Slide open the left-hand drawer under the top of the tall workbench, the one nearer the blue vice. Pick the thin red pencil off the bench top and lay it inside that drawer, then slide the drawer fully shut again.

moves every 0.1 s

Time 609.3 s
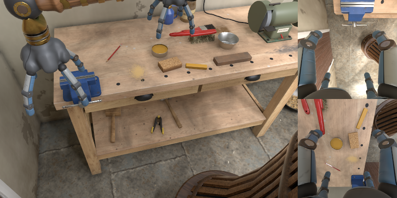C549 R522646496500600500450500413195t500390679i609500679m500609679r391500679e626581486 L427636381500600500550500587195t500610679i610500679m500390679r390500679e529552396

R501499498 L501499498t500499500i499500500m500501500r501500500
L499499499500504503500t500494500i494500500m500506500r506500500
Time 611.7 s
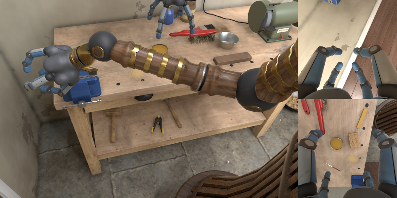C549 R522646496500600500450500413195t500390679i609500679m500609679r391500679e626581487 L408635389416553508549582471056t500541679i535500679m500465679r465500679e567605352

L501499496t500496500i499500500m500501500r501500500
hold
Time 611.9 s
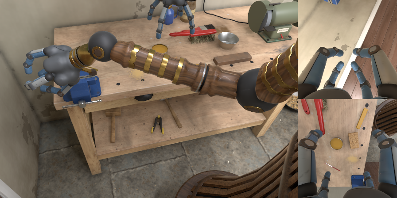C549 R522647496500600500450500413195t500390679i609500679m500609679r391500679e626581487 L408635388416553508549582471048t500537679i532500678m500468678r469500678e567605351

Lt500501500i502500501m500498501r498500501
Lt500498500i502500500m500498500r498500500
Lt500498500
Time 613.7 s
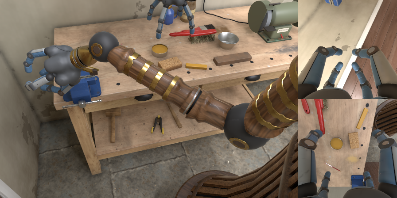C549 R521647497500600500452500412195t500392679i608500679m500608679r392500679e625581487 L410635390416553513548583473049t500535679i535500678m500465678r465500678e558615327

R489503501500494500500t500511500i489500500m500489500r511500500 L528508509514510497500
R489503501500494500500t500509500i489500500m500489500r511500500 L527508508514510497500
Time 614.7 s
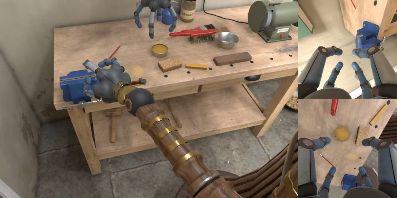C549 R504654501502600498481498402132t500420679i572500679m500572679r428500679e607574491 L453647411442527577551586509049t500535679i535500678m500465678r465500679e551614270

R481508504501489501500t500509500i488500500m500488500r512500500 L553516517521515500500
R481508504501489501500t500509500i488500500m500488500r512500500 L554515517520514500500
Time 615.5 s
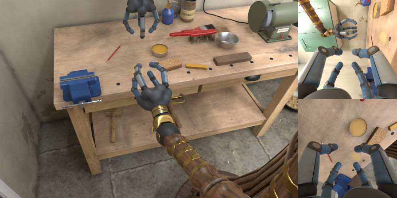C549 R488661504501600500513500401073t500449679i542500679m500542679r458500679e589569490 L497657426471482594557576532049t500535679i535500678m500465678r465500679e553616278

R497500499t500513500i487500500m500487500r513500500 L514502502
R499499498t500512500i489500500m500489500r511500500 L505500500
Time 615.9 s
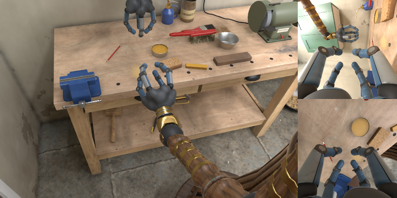C549 R487662505500600501515501401046t500463679i529500679m500529679r471500679e588569490 L500658427473479594558575533049t500535679i535500678m500465678r465500679e553617279

Rt500503499i493500498m500493498r507500498
Rt500508495i483500492m500483492r517500492
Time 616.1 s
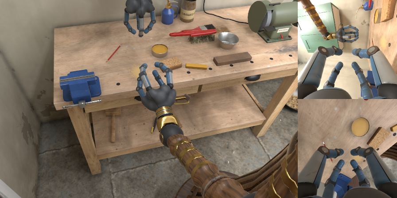C549 R487662505500600501515501401037t500470679i528500679m500528679r472500679e588569489 L500658427473479594558575533049t500535679i535500678m500465678r465500679e553617279

R501498497t500501499i498500499m500498499r502500499 L500499500
Rt500507498i494500497m500494497r506500497
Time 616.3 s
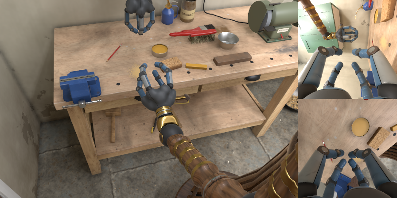C549 R487662504500600501515501401024t500474676i517500675m500517675r483500675e588569490 L500658427473479594558575533049t500535679i535500678m500465678r465500679e553617279

Rt500511496i490500494m500490494r510500494
Rt500513494i484500491m500484491r516500491
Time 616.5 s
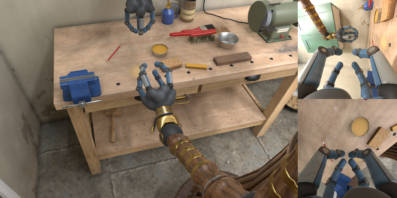C549 R487661504500600501515501401017t500479675i515500673m500515673r485500673e588569490 L500658427473479594558575533049t500535679i535500678m500465678r465500679e553617279

Rt500493504i511500505m500511505r489500505
Rt500490506i516501508m500516508r484501508
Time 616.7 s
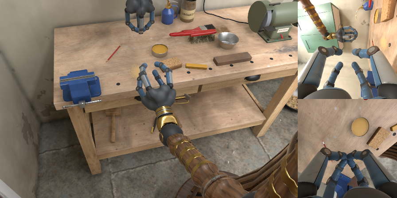C549 R487661504500600501515501401007t500484672i511499671m500511671r489499671e588569490 L500658427473479594558575533049t500535679i535500678m500465678r465500679e553617279

Lt500495501i500500502m500500502r500500502
Lt500481500i496498503m500504503r504499503
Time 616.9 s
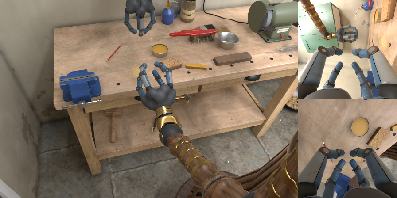C549 R487662504500600501515501401031t500474678i525500678m500525678r475500678e588569490 L500658427473479594558575533049t500533679i535500679m500465679r465500679e553617279

Lt500458493i498496509m499503509r503498508
Lt500449484i497496509m499503509r503497509
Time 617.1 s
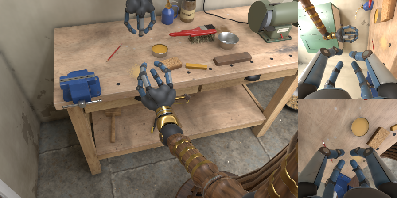C549 R487662504500600501515501401033t500474678i526500679m500527679r474500679e588569490 L500658427473479594558575533027t500513679i534498684m500466684r466499683e553617279

Lt500458481i497497505m499502505
Lt500480488i494498500m500506500r505499501
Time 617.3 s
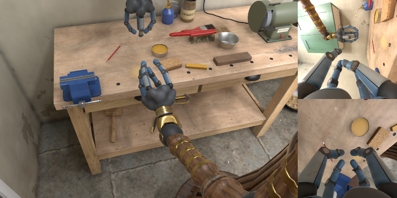C549 R487661504500600501515501401033t500473678i526500679m500527679r474500679e588569490 L500658427473479594558575533000t500480666i534496689m499466689r466497690e553617279

Lt500492494i498499500m500502500r502499500
Lt500498498i499500499m500502499r502500499
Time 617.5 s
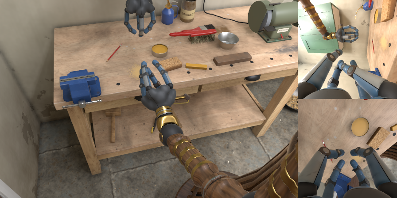C549 R487661504500600501515501401033t500473678i526500679m500527679r474500679e588569490 L500658427473479594558575533000t500475663i531495689m499467689r469497689e553617279

Lt500502502i494502490m500506490r505501490
Lt500514510i496504468m501507470r505502470
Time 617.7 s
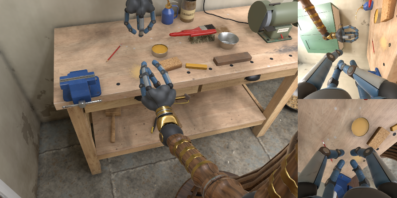C549 R487661504500600501515501401033t500473678i526500679m500527679r474500679e588569490 L500658427473479594558575533000t500475663i527495686m499470687r473497687e553617279

Lt500519513i503504452m501499451r496503451
Lt500520513i511503461m501498455r490502459
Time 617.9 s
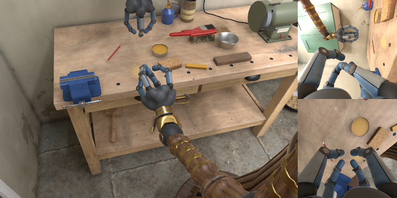C549 R487661504500600501515501401033t500473678i526500679m500527679r474500679e588569490 L500658427473479594558575533000t500477664i521498666m499468674r479498667e553617279

Lt500519513m501505465r488501476
Lt500509504i507501495m500495492
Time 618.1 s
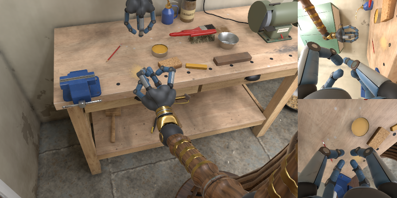C549 R487661504500600501515501401033t500473678i526500679m500527679r474500679e588569490 L500658427473479594558575533004t500494675i530500637m500469637r470500636e553617279

Lt500507503i504500496m500496496r496500496
Lt500505503i502500495m500498497
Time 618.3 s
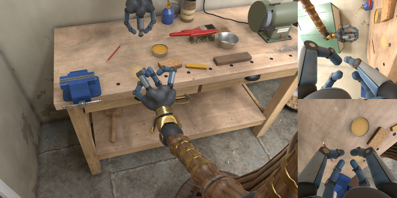C549 R487661504500600501515501401033t500473678i526500679m500527679r474500679e588569490 L500658427473479594558575533010t500496676i533500636m500467636r467500634e553617279

hold
R501498498 L500501499
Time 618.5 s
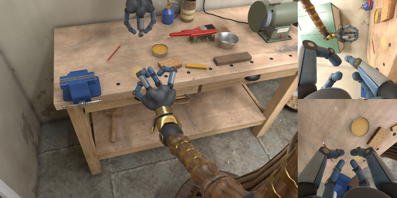C549 R487661504500600501515501401033t500473678i526500679m500527679r474500679e588569490 L500658427473479594558575533014t500500679i534500632m500466633r466500632e553617279

Re498499502 L500503499e501504504
L501504498e501507503
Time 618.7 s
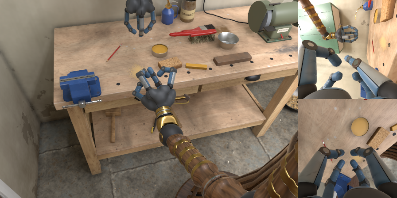C549 R487661504500600501515501401033t500473678i526500679m500527679r474500679e589569490 L500659428473479594558575533014t500500679i534500632m500466633r466500632e554617280

Re498503502 L501505498e500508502
Re498504502 L501507498e500509502
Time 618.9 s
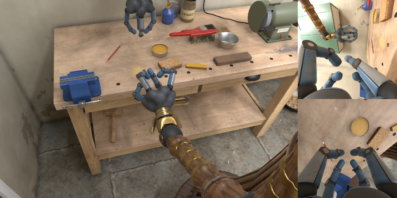C549 R487661504500600501515501401033t500473678i526500679m500527679r474500679e589570491 L500660427473479594558575533014t500500679i534500632m500466633r466500632e554619280

Re498506503 L501509498e500511503
Re499507503 L500510499e499512503
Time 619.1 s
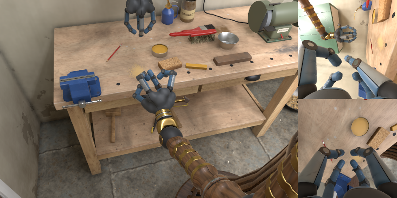C549 R487661504500600501515501401033t500473678i526500679m500527679r474500679e589571491 L500662427473479594558575533014t500500679i534500632m500466633r466500632e554621280

Re499508503 L500511499e499513503
R500498499e498509503 L501513498e499515502
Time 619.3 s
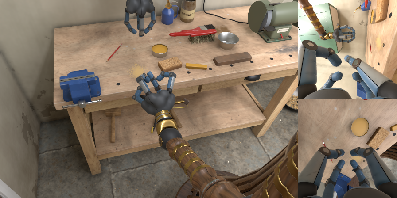C549 R487661504500600501515501401033t500473678i526500679m500527679r474500679e590573492 L500665427473479594558575533014t500500679i534500632m500466633r466500632e554624280

Re498510504 L501514498e500516502
Re499510504 L501515499e500517503
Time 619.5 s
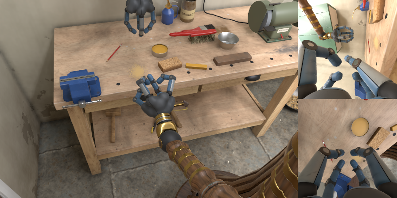C549 R487661504500600501515501401033t500473678i526500679m500527679r474500679e590576493 L500669427473479594558575533014t500500679i534500632m500466633r466500632e554627280

Re499511504 L500517499e499518503
Re498511504 L500518498e499520502
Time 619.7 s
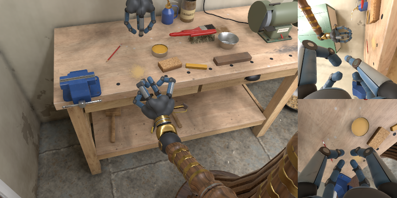C549 R487661504500600501515501401033t500473678i526500679m500527679r474500679e591578494 L500671428473479594558575533014t500500679i534500632m500466633r466500632e554631280

Re498511505 L501518498e500520502
Re498511504 L501519499e500520503
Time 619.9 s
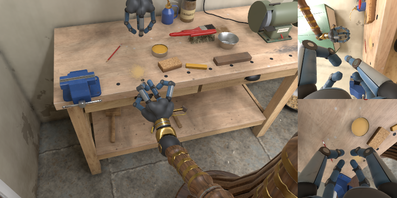C549 R487661504500600501515501401033t500473678i526500679m500527679r474500679e591581495 L500677427473479594558575533014t500500679i534500632m500466633r466500632e554636280

Re498512504 L500520499e499520504
Re498512504 L500521498e499520504
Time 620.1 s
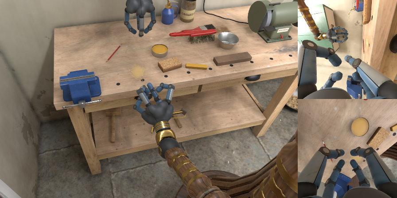C549 R487661504500600501515501401033t500473678i526500679m500527679r474500679e591584496 L500680428473479594558575533014t500500679i534500632m500466633r466500632e554640280

Re498511504 L501521498e500520504
Re497511504 L501521499e500520504
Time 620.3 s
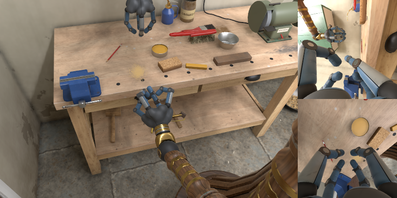C549 R487661504500600501515501401033t500473678i526500679m500527679r474500679e591586497 L500687427473479594558575533014t500500679i534500632m500466633r466500632e554644281

Re497511504 L500521499e500520504
Re497511504 L500519498e500520502
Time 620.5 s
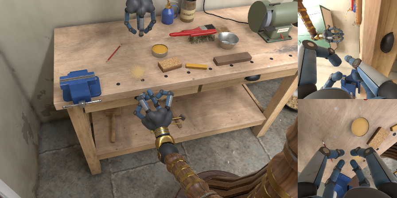C549 R487661504500600501515501401033t500473678i526500679m500527679r474500679e592589498 L500692427473479594558575533014t500500679i534500632m500466633r466500632e554649281

Re497511504 L500518498e499520502
Re497511503 L501519499e499520502
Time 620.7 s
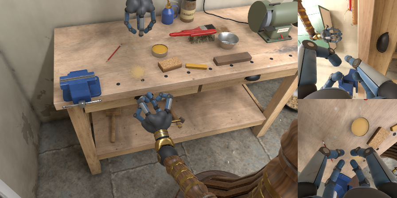C549 R487661504500600501515501401033t500473678i526500679m500527679r474500679e592591499 L500696427473479594558575533014t500500679i534500632m500466633r466500632e554653281

Re497511503 L501519499e500520503
Re497511503 L500518498e500520503
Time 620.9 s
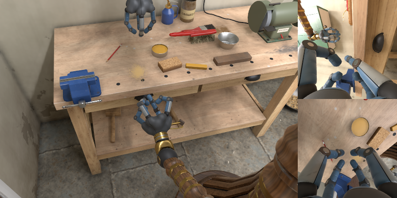C549 R487661504500600501515501401033t500473678i526500679m500527679r474500679e592594500 L500700427473479594558575533014t500500679i534500632m500466633r466500632e554658281

Re497510503 L500518498e499520502
Re496510503 L501518499e499520502
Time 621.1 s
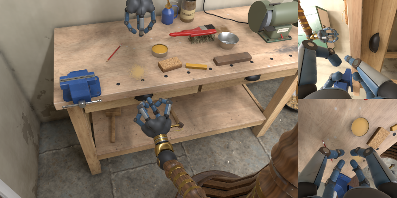C549 R487661504500600501515501401033t500473678i526500679m500527679r474500679e591596501 L500705427473479594558575533014t500500679i534500632m500466633r466500632e554662281

Re496511503 L501518499e500520502
Re496511503 L500518499e500520502
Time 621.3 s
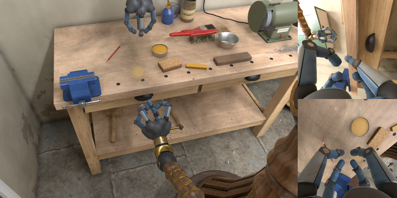C549 R487661504500600501515501401033t500473678i526500679m500527679r474500679e591599502 L500709427473479594558575533014t500500679i534500632m500466633r466500632e554666281

Re496510503 L500517499e499520502
Re496510503 L501516499e499520501
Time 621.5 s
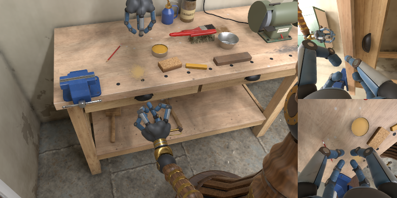C549 R487661504500600501515501401033t500473678i526500679m500527679r474500679e591601503 L500713428473479594558575533014t500500679i534500632m500466633r466500632e554671281

Re496510503 L501516498e499520500
Re496510503 L500514498e499519499
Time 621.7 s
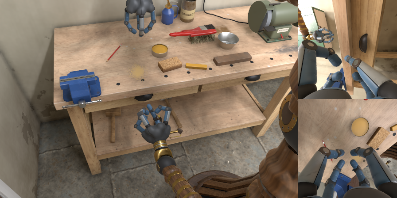C549 R487661504500600501515501401033t500473678i526500679m500527679r474500679e591604503 L500717427473479594558575533014t500500679i534500632m500466633r466500632e554675280

Re496508502 L500512499e500516501
Re497506501 L501511499e500513502
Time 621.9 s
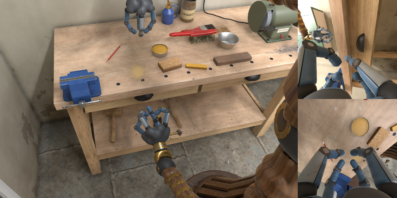C549 R487661504500600501515501401033t500473678i526500679m500527679r474500679e590606504 L500720427473479594558575533014t500500679i534500632m500466633r466500632e554679280

Re497505501 L501510499e500511503
R500500498e497505501 L501509499e500510503
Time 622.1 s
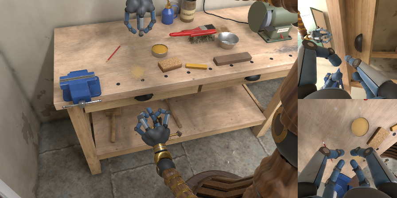C549 R487661504500600501515501401033t500473678i526500679m500527679r474500679e590607504 L500722427473479594558575533014t500500679i534500632m500466633r466500632e554681280

Re497505500 L500507499e499508503
R501500499 L500505499e499506502
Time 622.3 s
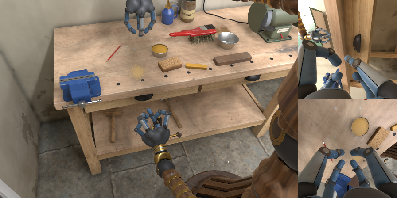C549 R487661504500600501515501401033t500473678i526500679m500527679r474500679e590608505 L500724427473479594558575533014t500500679i534500632m500466633r466500632e554683280

R501500499 L501503498e500505502
L501502498e500503502
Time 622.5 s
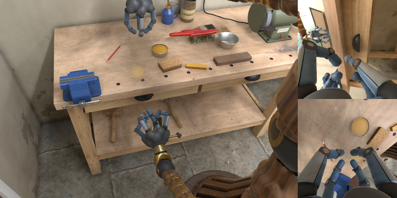C549 R487661504500600501515501401033t500473678i526500679m500527679r474500679e590608505 L500725427473479594558575533014t500500679i534500632m500466633r466500632e554684280

L500501499e499502503
hold
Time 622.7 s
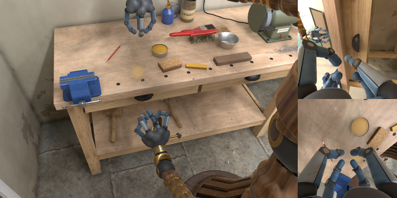C549 R487661504500600501515501401033t500473678i526500679m500527679r474500679e590609505 L500725427473479594558575533014t500500679i534500632m500466633r466500632e554684280

hold
Lt500502501
Lt500508503
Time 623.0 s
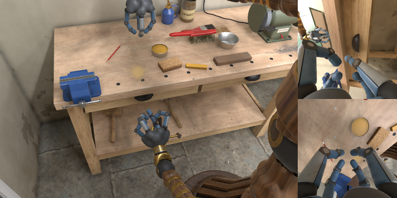C549 R487661504500600501515501401033t500473678i526500679m500527679r474500679e590609505 L500725427473479594558575533014t500500679i534500632m500466633r466500632e554684280

hold
Lt500508502
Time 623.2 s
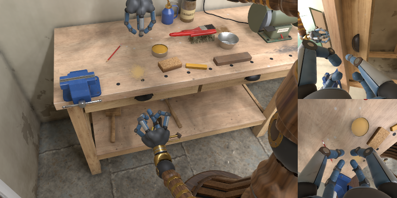C549 R487661504500600501515501401033t500473678i526500679m500527679r474500679e590609505 L500725427473479594558575533020t500506681i534500632m500466633r466500632e554684280

Lt500503500
Lt500500499
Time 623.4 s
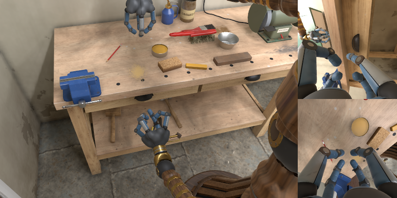C549 R487661504500600501515501401033t500473678i526500679m500527679r474500679e590609505 L500725427473479594558575533024t500510682i534500632m500466633r466500632e554684280

Lt500496497
Lt500496497
Lt500496497
Lt500496497
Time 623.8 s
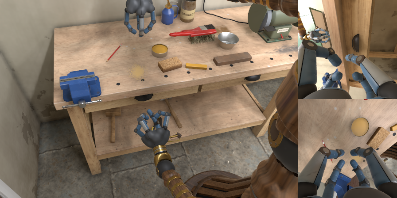C549 R487661504500600501515501401033t500473678i526500679m500527679r474500679e590609505 L500725427473479594558575533018t500504678i534500632m500466633r466500632e554684280

Lt500495497
Lt500496497
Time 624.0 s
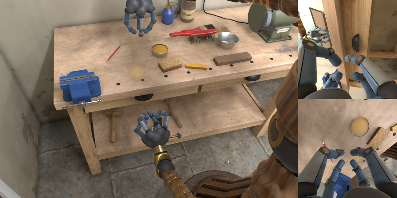C549 R487661504500600501515501401033t500473678i526500679m500527679r474500679e590609505 L500725427473479594558575533015t500501676i534500632m500466633r466500632e554684280

Lt500496497
R498500499 L501500500t500497497
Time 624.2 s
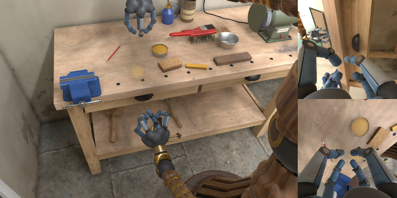C549 R487662504500600501515501401033t500473678i526500679m500527679r474500679e590609505 L500725427473479594558575533013t500499674i534500632m500466633r466500632e554684280

R489506501500497499500 L500504505t500497497
R477514504501494499500 L499509512t500497497
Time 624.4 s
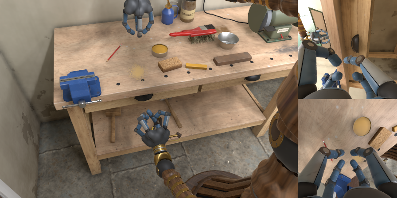C549 R484664505501600501518500402033t500473678i526500679m500527679r474500679e587608504 L500727429473479594558575533011t500496671i534500632m500466633r466500632e554684282

R465521506501492499500 L498515519t500497497
R458526507502491499500 L497517523t500497497
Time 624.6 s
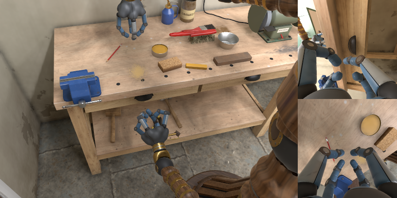C549 R475669507502600501524500403033t500473678i526500679m500527679r474500679e580608501 L499730434473479594558575533009t500495670i534500632m500466633r466500632e554685288

R457528506503491500500 L497517525500500500500t500497497
R459528504503492501500e458496479 L497516525t500497497
